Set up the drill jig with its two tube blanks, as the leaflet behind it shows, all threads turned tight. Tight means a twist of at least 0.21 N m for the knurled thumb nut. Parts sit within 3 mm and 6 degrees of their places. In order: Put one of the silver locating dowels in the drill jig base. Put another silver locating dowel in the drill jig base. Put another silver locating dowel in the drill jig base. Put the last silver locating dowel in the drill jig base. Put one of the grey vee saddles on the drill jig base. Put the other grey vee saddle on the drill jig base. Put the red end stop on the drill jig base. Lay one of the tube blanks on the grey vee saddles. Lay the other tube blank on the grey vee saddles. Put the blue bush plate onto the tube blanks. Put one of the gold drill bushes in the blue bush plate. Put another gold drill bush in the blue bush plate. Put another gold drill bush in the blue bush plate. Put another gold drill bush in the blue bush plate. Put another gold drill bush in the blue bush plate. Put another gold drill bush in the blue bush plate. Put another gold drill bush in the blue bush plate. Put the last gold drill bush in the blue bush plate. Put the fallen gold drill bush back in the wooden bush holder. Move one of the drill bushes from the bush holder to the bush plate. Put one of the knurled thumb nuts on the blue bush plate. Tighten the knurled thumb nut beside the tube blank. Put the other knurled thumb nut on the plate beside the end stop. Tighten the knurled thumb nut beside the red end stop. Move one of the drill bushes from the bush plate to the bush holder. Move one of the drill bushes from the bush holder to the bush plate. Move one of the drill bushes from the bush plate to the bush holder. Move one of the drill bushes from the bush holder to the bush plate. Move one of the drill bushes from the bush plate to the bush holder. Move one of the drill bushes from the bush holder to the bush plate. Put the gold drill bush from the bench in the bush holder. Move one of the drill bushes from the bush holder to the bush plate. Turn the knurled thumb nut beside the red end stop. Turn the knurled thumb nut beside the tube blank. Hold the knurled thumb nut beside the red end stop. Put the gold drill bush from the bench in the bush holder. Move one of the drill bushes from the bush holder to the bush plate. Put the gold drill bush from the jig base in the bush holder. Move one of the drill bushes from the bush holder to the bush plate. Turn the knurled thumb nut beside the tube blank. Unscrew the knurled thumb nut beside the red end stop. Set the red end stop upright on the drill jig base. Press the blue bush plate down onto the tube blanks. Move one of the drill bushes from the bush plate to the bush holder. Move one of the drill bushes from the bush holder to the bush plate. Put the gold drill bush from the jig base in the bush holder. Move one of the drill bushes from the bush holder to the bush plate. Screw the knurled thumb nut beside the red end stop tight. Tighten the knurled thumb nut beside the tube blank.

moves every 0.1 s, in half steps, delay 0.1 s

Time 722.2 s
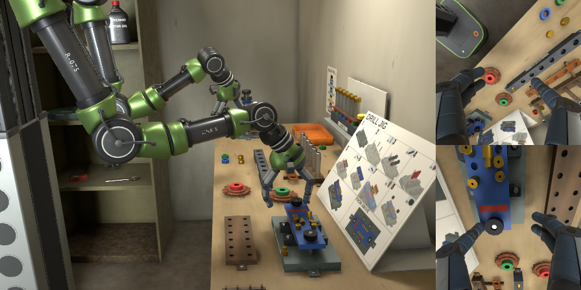C517 R541612492501600500400501498080t500450646i512547647m488547647e441558463 L508584585500600500575500566078t500548646i512453647m488453647e416563564

hold
hold
hold
R497498499
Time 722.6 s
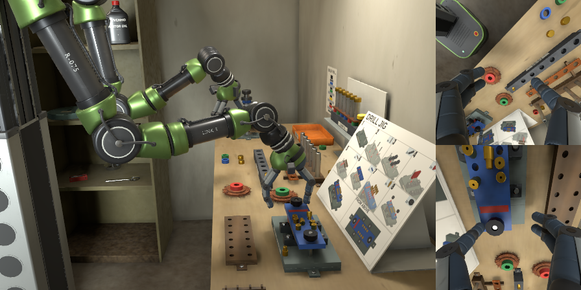C517 R542612491501600500400501498079t500451646i512547647m488547647e442557463 L508583584500600500575500566078t500548646i512453647m488453647e416563564

R493498499
R486498498
R478500506
R473498522
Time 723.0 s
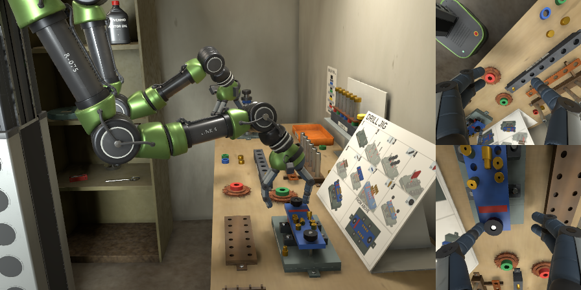C517 R541612491501600500400501498079t500451646i512547647m488547647e441558463 L508583585500600500575500566078t500548646i512453647m488453647e416563564

R464500530
R451498527t500504500
R443500509t500507501
R441500483t500510501
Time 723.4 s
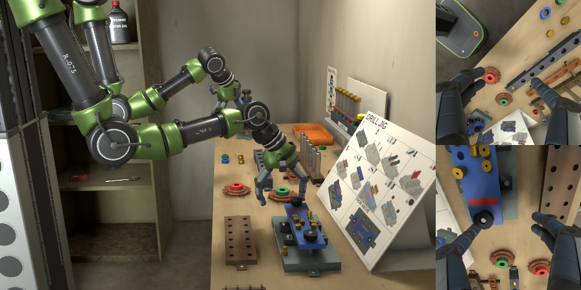C517 R536612496501600500400501497087t500443645i512547647m488547647e438559463 L508584585500600500575500566078t500548646i512453647m488453647e416563564

R455500457t500513501
R477500438t500514501
R506502433t500509500
R535502448t500503500
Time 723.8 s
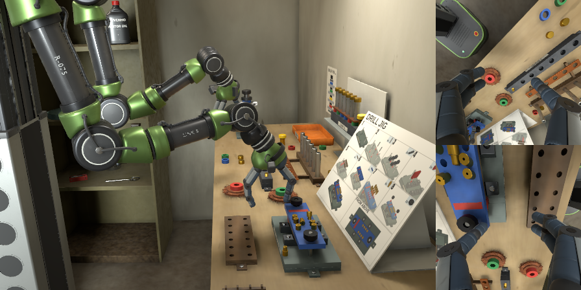C517 R530612491501600500400501496073t500456646i512547647m488547647e431561460 L507583585501600500575500566078t500548646i512453647m488453647e416563564

R549500477t500497500
R551498509t500494500
R540496532t500493500
R520494552t500492500
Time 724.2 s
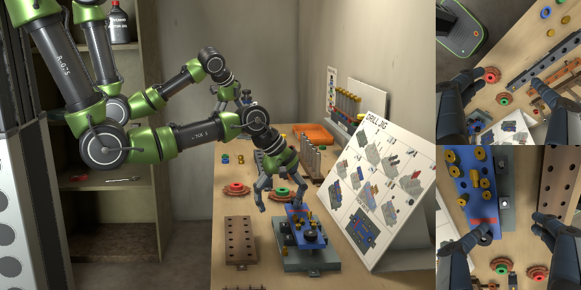C517 R537613486500600500400500498073t500457646i512547647m488547647e435560460 L508583584500600500575500566078t500548646i512453647m488453647e416563563

R508496560t500493500
R504496551
R503498534t500503500
Rt500504500
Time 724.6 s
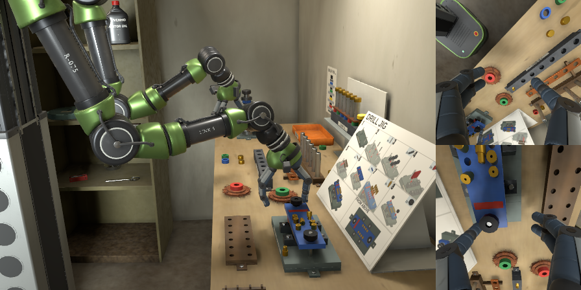C517 R539612494500600500400500498083t500447646i512547647m488547647e440558463 L508584585500600500575500566078t500548646i512453647m488453647e416563564

Rt500503500
Rt500502500
hold
R499498498t500501500
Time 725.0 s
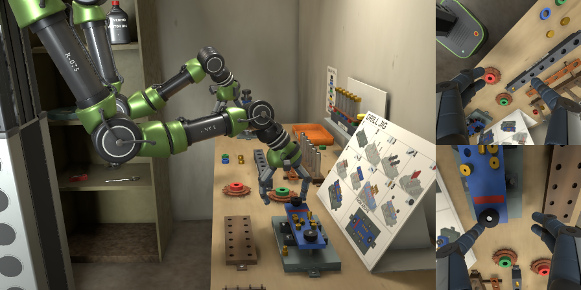C517 R540612495501600500400501498080t500450645i512547647m488547647e441557464 L508583585500600500575500566078t500548646i512453647m488453647e416563564

hold
hold
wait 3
R497496499
R497476499
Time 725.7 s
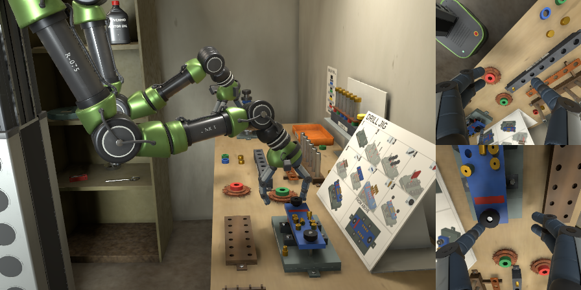C517 R540612495501600500400501498079t500451645i512547647m488547647e441557464 L508583585500600500575500566078t500548646i512453647m488453647e416563564

R496454500505504497500
R485440505523514487500
R471440509541526474500
R453460518555534463500
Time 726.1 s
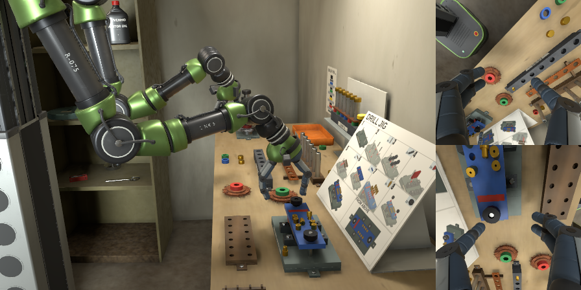C517 R540607496502600503400502500079t500451645i512547647m488547647e440558463 L508584585500600500575500566078t500548646i512453647m488453647e416563564

R439484525563540455500
R435512526561540451500
R438530527558538449500
R449542524549534453500
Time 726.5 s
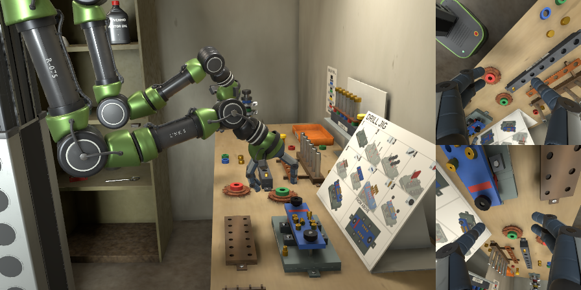C517 R533603499526592529405520523079t500451645i512547647m488547647e421563456 L508583584500600500575500566078t500548646i512453647m488453647e416563564

R461546521541528456500
R468546517537524461500
R474548515533522462500
R478548510530522461500
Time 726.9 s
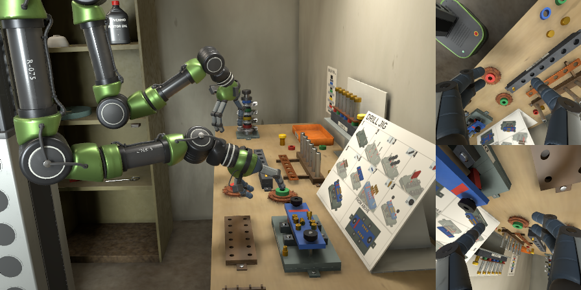C517 R527609503553574541417534545079t500451645i512547647m488547647e406563450 L508583585500600500575500566078t500548646i512453647m488453647e416563564

R484544508527520463500
R488534508522518467500
R492522506517512474500
hold
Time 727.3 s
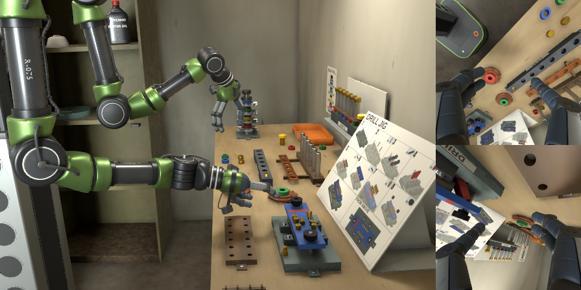C517 R525617504570557543431541559079t500451645i512547647m488547647e404563448 L508583584500600500575500566078t500548646i512453647m488453647e416563564

R498504501
R500500500
hold
hold
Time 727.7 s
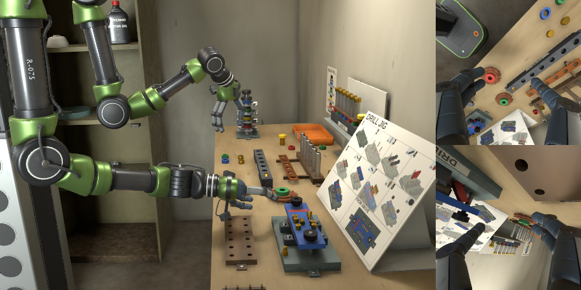C517 R525618504575550543435543563079t500451645i512547647m488547647e405563448 L508584585500600500575500566078t500548646i512453647m488453647e416563564

hold
hold
hold
R500498500
hold
hold
R498500501
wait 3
R501484497494496510500
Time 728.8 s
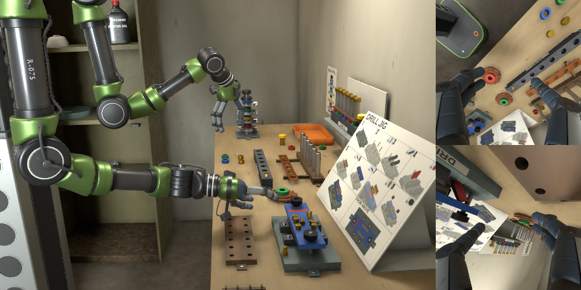C517 R525618505575550543435543563079t500451645i512547647m488547647e405563449 L508583585500600500575500566078t500548646i512453647m488453647e416563564

R505470496486490522500
R509454491480484532500
R513446490475480536500
R515444489472478535500
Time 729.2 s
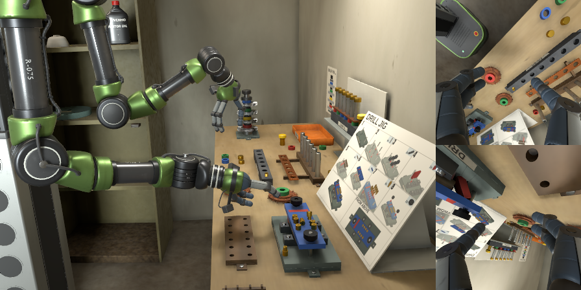C517 R526614504567561542428539557079t500451645i512547647m488547647e404563448 L508583585500600500575500566078t500548646i512453647m488453647e416563564

R522444485469476537500
R529448482466472540500
R535450477463470544500
R545458470456466547500
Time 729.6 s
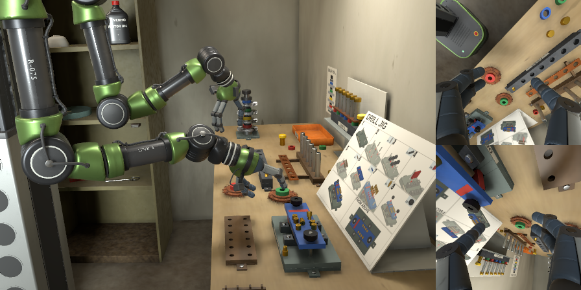C517 R530607501548579538415531542079t500451645i512547647m488547647e408563451 L508583584500600500575500566078t500548646i512453647m488453647e416563564

R554470465451464550500
R559490461444464551500
R555510463445464548500
R542526471448468540500
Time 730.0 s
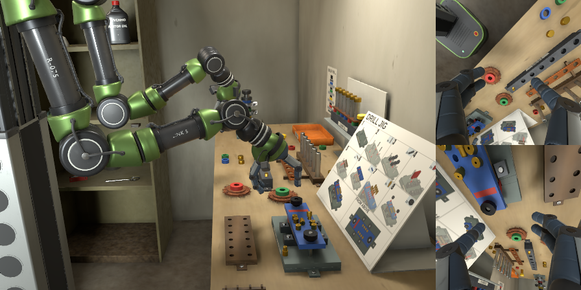C517 R537604495520596522403515520079t500451645i512547647m488547647e425562457 L508583585500600500575500566078t500548646i512453647m488453647e416563564

R526536481457474531500
R511540490472484520500
R503538496
R499528498
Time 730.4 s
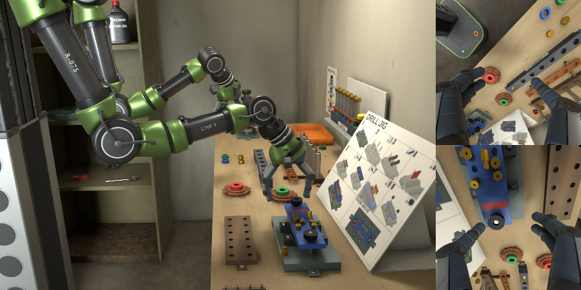C517 R542609492501600502400501505079t500451645i512547647m488547647e441558463 L508584585500600500575500566078t500548646i512453647m488453647e416563564

hold
hold
hold
hold
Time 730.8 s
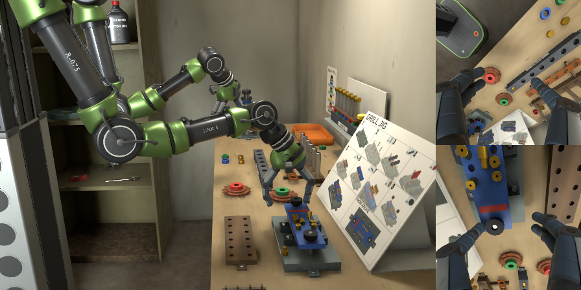C517 R542612492500600500400500505079t500451645i512547647m488547647e442557463 L508583585500600500575500566078t500548646i512453647m488453647e416563564

hold
R491498500
R483498501
R475498516
R470498530
R457500531498500501500
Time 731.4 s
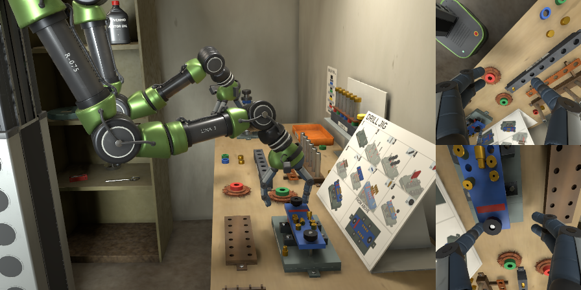C517 R540612492501600500400500505080t500450645i512547647m488547647e441558463 L508584585500600500575500566078t500548646i512453647m488453647e416563564

R446500521t500505500
R440500495t500508501
R447500467t500511501
R467500445t500513501
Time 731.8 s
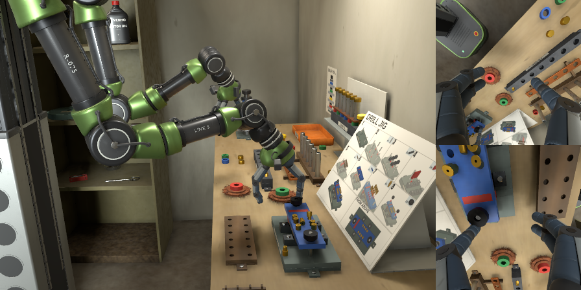C517 R535612497501600500400501504087t500443645i512547647m488547647e437559463 L508584585500600500575500566078t500548646i512453647m488453647e416563564

R495502429t500512501
R526504439t500504500
R550502465
R555500503500502500500t500496500
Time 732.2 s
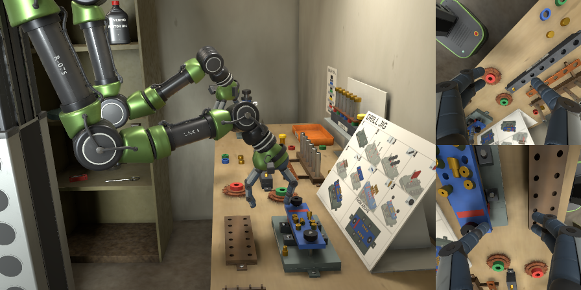C517 R531612489500600500400500503071t500459646i512547647m488547647e432560460 L507583584501600500575500566078t500548646i512453647m488453647e416563564

R546498531t500492500
R523496553t500489500
R498496565t500490500
R466498554t500498500
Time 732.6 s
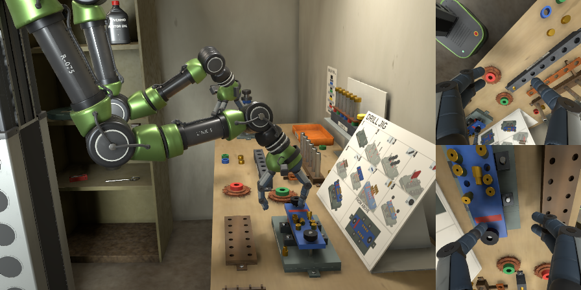C517 R539612489501600500400501506079t500451645i512547647m488547647e439558462 L508583584500600500575500566078t500548646i512453647m488453647e416563563

R447498529t500502500
R441500497t500505500
R449500467t500506500
R473500447t500505501
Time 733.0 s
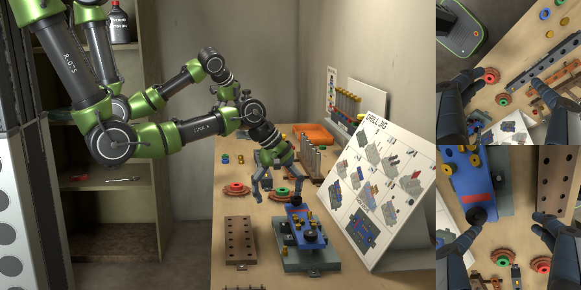C517 R535612497501600500400501504084t500446645i512547647m488547647e436559463 L508584585500600500575500566078t500548646i512453647m488453647e416563564

R496502431t500503501
R507500444t500498500
R507502459t500496500
R521500475t500495500
